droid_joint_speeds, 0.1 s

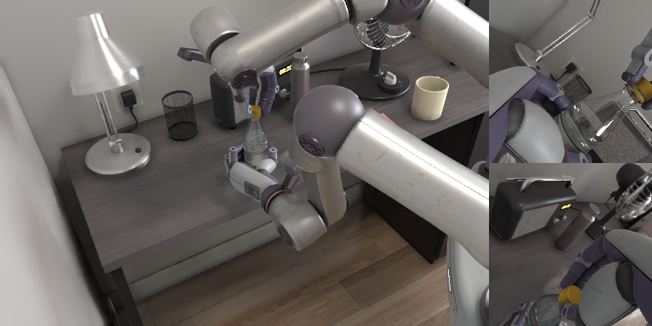R joints -30 56 65 -42 99 141, 565 -113 201, 0 1 -100, -18 -98 -1, 18, tips 11 36 136, 24 67 137, 6 73 138, -13 66 133. L joints -19 67 118 -21 -78 71, 562 -113 98, 17 -98 -6, -99 -17 0, 42, tips 17 -19 136, 25 -77 138, 6 -77 138, -14 -79 133. Camera 273 655 745, 29 -71 -64, -94 -33 -7

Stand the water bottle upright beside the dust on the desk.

[0.00, 0.00, 0.00, 0.00, 0.00, 0.00, 0.96, -0.088, -0.149, 0.059, 0.010, 0.061, 0.020, 0.000, 0.080, 0.030, 0.000, 0.000, 0.000, 0.00, 0.00, 0.00, 0.00, 0.00, 0.00, 0.75, 0.000, 0.000, 0.000, 0.000, 0.000, 0.000, 0.000, 0.000, 0.000, 0.000, 0.000, 0.000]
